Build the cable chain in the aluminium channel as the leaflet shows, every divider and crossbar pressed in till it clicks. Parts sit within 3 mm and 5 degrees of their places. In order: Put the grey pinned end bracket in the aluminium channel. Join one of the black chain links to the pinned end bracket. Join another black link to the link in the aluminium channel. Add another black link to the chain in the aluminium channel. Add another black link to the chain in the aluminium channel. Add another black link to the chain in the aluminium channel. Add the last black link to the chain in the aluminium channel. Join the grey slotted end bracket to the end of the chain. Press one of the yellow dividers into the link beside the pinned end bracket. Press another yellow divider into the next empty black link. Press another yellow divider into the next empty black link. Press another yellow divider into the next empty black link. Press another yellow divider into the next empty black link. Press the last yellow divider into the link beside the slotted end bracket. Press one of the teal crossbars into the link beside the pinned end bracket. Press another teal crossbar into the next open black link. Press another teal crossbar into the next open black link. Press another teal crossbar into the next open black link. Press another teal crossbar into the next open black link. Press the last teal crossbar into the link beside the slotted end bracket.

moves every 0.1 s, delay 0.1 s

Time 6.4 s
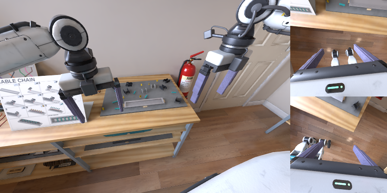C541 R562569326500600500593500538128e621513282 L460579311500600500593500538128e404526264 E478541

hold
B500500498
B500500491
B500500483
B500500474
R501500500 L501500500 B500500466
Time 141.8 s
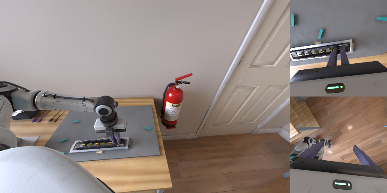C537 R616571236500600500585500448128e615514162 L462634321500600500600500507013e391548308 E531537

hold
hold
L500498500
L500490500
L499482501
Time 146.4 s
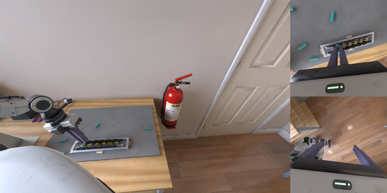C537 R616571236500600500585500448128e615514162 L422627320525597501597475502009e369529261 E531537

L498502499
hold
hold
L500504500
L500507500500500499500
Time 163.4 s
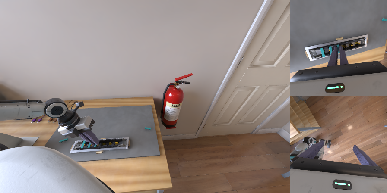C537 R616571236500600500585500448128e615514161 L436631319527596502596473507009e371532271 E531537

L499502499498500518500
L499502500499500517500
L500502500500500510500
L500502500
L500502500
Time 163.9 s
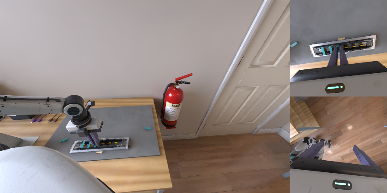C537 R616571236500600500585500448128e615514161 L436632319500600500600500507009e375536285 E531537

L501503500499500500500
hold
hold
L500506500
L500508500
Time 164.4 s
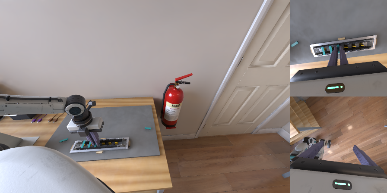C537 R616571236500600500585500448128e615514162 L436632319500600500600500507009e375537286 E531537

L500508500
L500508500
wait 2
L500505500
L500502500
L500501500
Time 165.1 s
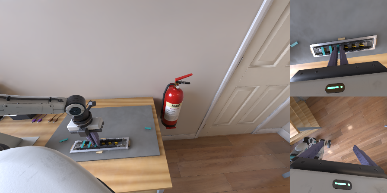C537 R616571236500600500585500448128e615514162 L436632320500600500600500507009e375537286 E531537

L500501500500500500510
L500500500500500500509
hold
hold
hold
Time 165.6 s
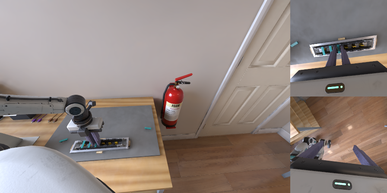C537 R616570236500600500585500448128e615514161 L436632319500600500600500507018e375536286 E531537

hold
L500499500
L500491500
L500483500
L495486501500504500500
L486493502500510500506
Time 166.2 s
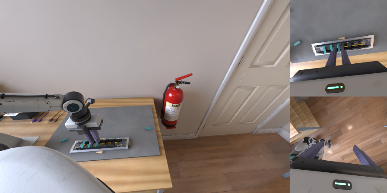C537 R616571236500600500585500448128e615514162 L436627319500600500600500506018e374536284 E531537

L473498504500519500500
L462500506500527500500e491489471
L452501507500533500500e493490469
L446500508500538500500e495489470
L443500508500540500500e497490474
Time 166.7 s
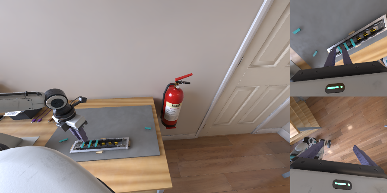C537 R616571236500600500585500448128e615514161 L419626322500600500595500467024e371531272 E531537

L444500508500540500500e498493479
L449500508501537501500e499496485
L456501506501531501500e499500489
L469505505500522501500e499501495
L482508503500514501500e500501502
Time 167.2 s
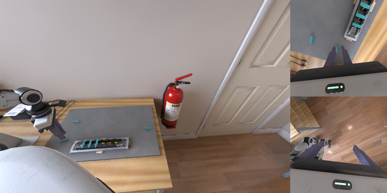C537 R616570236500600500585500448128e615514161 L391626326501600500552500415024e370528261 E531537

L492506501500507501500
L497502500
hold
hold
L500507500
L500514500
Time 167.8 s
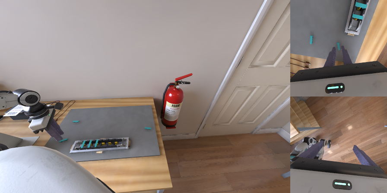C537 R616570236500600500585500448128e615514161 L385629327500600500540500409024e370528261 E531537

L500515500
L500513500
L500510500
L500508500
L500505500
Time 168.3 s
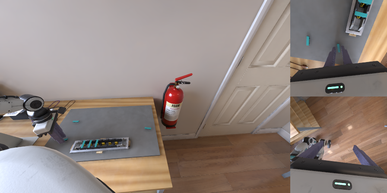C537 R616570236500600500585500448128e615514161 L385636327500600500540500409024e370529265 E531537

L500502500500500500476
L500501500
hold
hold
L500498500
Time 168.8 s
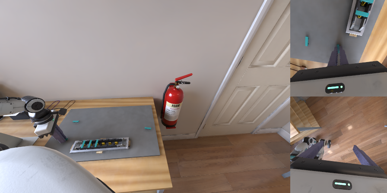C537 R616570236500600500585500448128e615514161 L385637327500600500540500409009e370529266 E531537

L500491500
L501483500
L506478499500497499500
L513478498499492499500
L524483496497485498500
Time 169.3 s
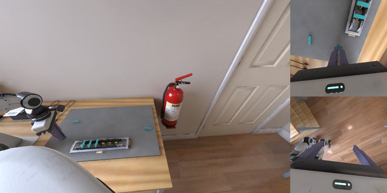C537 R616570236500600500585500448128e615514161 L387631327500600500542500409009e370528262 E531537

L536489494495479497500e500504507
L546495494494473496500
L552499494495470495500
L553500493495469494500
L554499494496468493500
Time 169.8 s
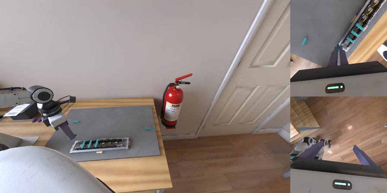C537 R616571236500600500585500448128e615514161 L407626324507600494576490435009e370529267 E531537

L555500494497467492500e502507511
L553500494498468492500e502508509
L548502496498471493500
L542506497499476494500
L529509498500483495500
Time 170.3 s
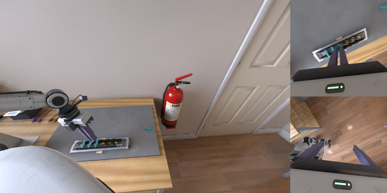C537 R616570236500600500585500448128e615514162 L436626321523597497597477489009e371532273 E531537

L517510498500489497500
L508507499500494498500
hold
hold
hold
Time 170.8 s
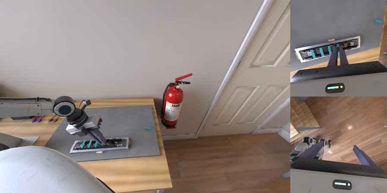C537 R616570236500600500585500448128e615514161 L445629320528596502596472507009e372533277 E531537

hold
L499503500
L498506500
L498505499
L498502499500501502500
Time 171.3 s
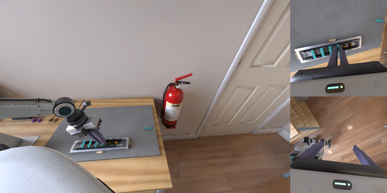C537 R616570236500600500585500448128e615514161 L445631320528596502596472507009e372533278 E531537

L498501499499501508500
L499501500498500515500
L499502500498500518500
L499502500499500517500
L500501500500500511500
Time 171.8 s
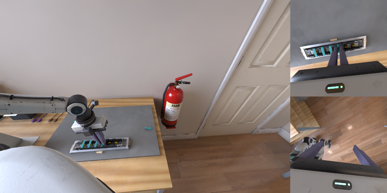C537 R616570236500600500585500448128e615514161 L444632320506600500600494507009e376537287 E531537

L500502501
L500502500
L500503500
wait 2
L500506500
L500508500
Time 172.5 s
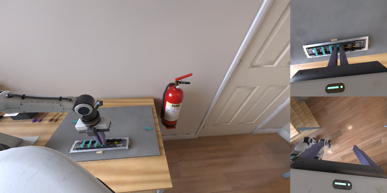C537 R616571236500600500585500448128e615514162 L444632320500600500600500507009e379540293 E531537

L500509500
L500508500
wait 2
L500505500
L500502500
L500501500
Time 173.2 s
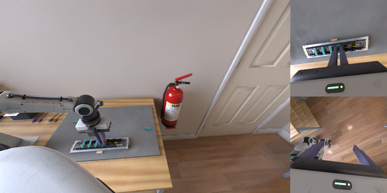C537 R616571236500600500585500448128e615514162 L444632320499600500600501507009e379540294 E531537

L500501500500500500510
L500501500500500500509
hold
hold
L500498500
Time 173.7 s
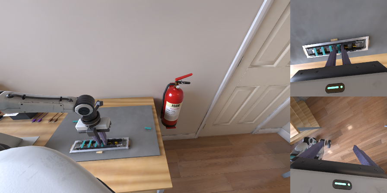C537 R616570236500600500585500448128e615514161 L444632320499600500600501507019e379540293 E531537

L500490500
L501482501
L505486502500504500500
L511493505500509500506
L521498510500517500500
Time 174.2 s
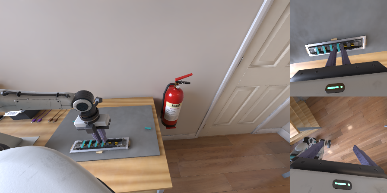C537 R616570236500600500585500448128e615514162 L445627320500600500600500505018e378539293 E531537

L531500514500526500500
L539500517500532500500
L543500519500536500500
L545500520500538500500e537511536
L545500520500538500500e540508533
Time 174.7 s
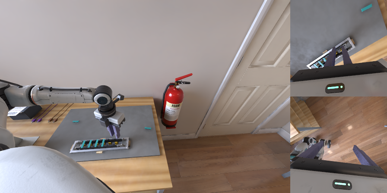C537 R616570236500600500585500448128e615514161 L463626328500600500589500455024e391547309 E531537

L545500520501537499500
L545500520501537499500
L545500520501538500500
L544500520500538500500
L540500518500534499500
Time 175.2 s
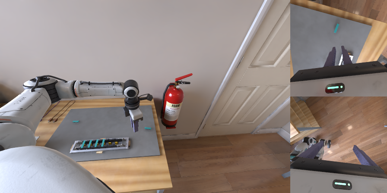C537 R616570236500600500585500448128e615514161 L485626338500600500544500410024e415552325 E531537

L534501515501529499500
L524505511501520499500
L515508507501512499500
L507507503501506500500
hold
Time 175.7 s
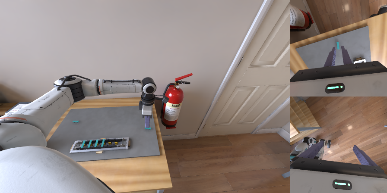C537 R616571236500600500585500448128e615514161 L504628346500600499491499400024e431554329 E531537

hold
hold
hold
L499506500
L499513500500500499500
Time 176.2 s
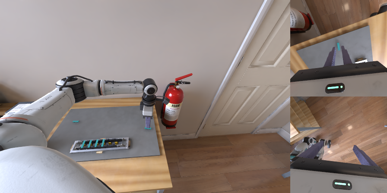C537 R616570236500600500585500448128e615514161 L505629347500600500489500401024e432555329 E531537

L499515500
L500514500e501502500
L501511500
L501507500
L500504500
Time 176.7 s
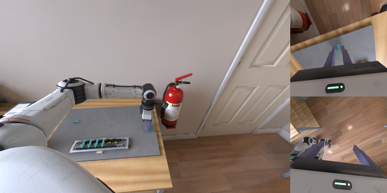C537 R616570236500600500585500448128e615514161 L504636347500600500489500401024e432556329 E531537

L499503500500500500476
hold
hold
hold
hold
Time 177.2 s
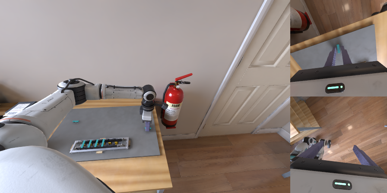C537 R616570236500600500585500448128e615514161 L504637346500600500489500401022e432557329 E531537

hold
L500498500
L500491500
L500483500
L495479498501504500500
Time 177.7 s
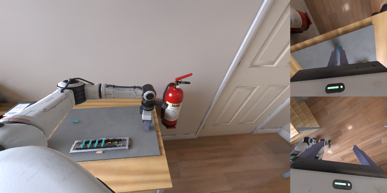C537 R616570236500600500585500448128e615514161 L504635346501600500489500401009e432556329 E531537

L489478495502509500500
L478482490503516500500
L468489485504524499500
L460495482505530498500
L455499479505534497500
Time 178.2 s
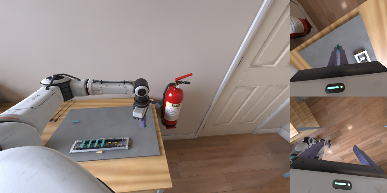C537 R616570236500600500585500448128e615514161 L495625342502600505465506406009e419551327 E531537

L454500477505536496500
L454500476504536495500
L455500476504536495500
L456500476503536494500
L460502478502533494500
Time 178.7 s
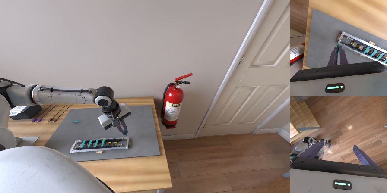C537 R616570236500600500585500448128e615514161 L470625330516598510416519450009e387545305 E531537

L465506482502528495500
L475510487501520497500
L485511492500512498500
L493507496
hold
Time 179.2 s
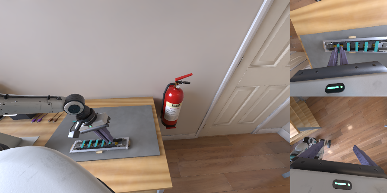C537 R616570236500600500585500448128e615514161 L454629321528596502404528492009e375536285 E531537

hold
hold
L500500501500501500500
L499501501
L499504501
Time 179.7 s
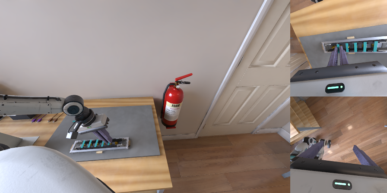C537 R616570236500600500585500448128e615514161 L453629321528596502404528493009e375536284 E531537

L499506500
L499505500
L498502500500500501500
L498501499499500508500
L499501499499500515500
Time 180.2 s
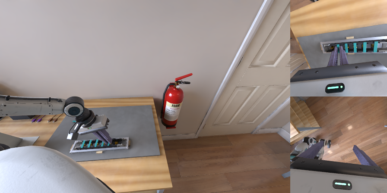C537 R616570236500600500585500448128e615514161 L453631321527596502404527493009e375536285 E531537

L499502500499500518500
L499501501499500517500
L499501501499500511500
L500502501
L500502500
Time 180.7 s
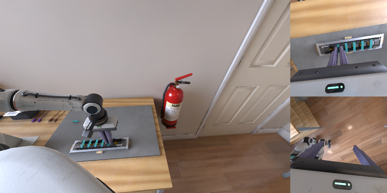C537 R616570236500600500585500448128e615514161 L452631321500600500400500493009e383543300 E531537

L500503500
hold
L500503500500500500500
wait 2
L500506500
L500508500
L500509500
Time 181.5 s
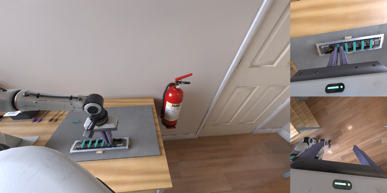C537 R616570236500600500585500448128e615514162 L453632321500600500400500493009e383544301 E531537

L500508500
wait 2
L500505500
L500502500
L500501500
L500501500500500500510
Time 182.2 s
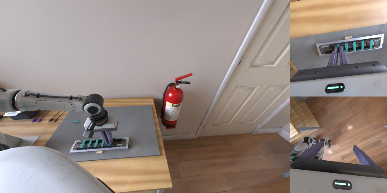C537 R616570236500600500585500448128e615514162 L453632321500600500400500493009e383543300 E531537

L500501500500500500509
hold
hold
hold
hold
L500498500
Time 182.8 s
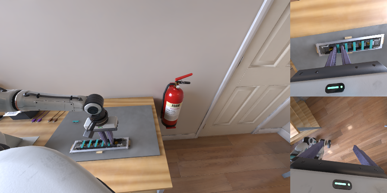C537 R616570236500600500585500448128e615514161 L453632321500600500400500492019e384544300 E531537

L500490500
L499483500
L495486503500497500500
L488492507500492500506
L477497514500485500500
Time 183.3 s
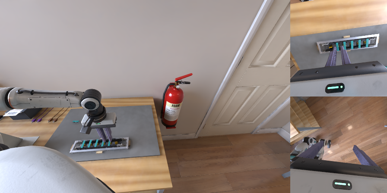C537 R616570236500600500585500448128e615514162 L451626322500600500401500489018e382542299 E531537

L466500520500478500500
L457501524500472500500e486492476
L451500528500469500500e487494476
L449500530500468500500e491495481
L449500530500467500500e493496485
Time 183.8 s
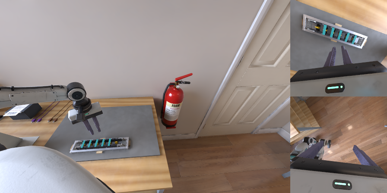C537 R616570236500600500585500448128e615514161 L432626333500600500414500449024e376538287 E531537

L449500529500467501500
L449500529500468501500
L449501529500468501500
L450500529501468501500
L454500526501471501500
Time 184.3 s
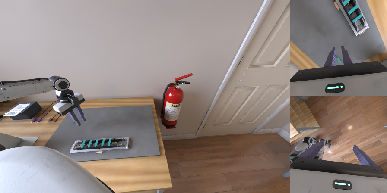C537 R616570236500600500585500448128e615514161 L401626351501600499466499406024e374537284 E531537

L461501522501476501500
L473505516500483501500
L484508510500490501500
L493506505501495501500
L498502501
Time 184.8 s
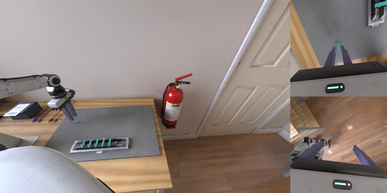C537 R616570236500600500585500448128e615514161 L385628359500600499500499400024e376538289 E531537

hold
hold
L500508500500501500500
L500514500
L500515500
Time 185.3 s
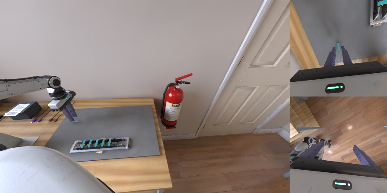C537 R616570236500600500585500448128e615514162 L385631360500600500501500400024e376538289 E531537

L500513500
L500511500
L501508500
L500504500
L500502500500500500476
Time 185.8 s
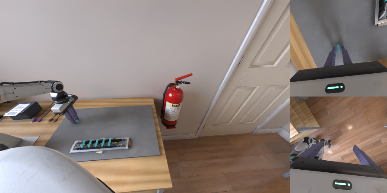C537 R616570236500600500585500448128e615514161 L385637360500600500501500400024e378539291 E531537

hold
hold
hold
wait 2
L500499500
L500492500
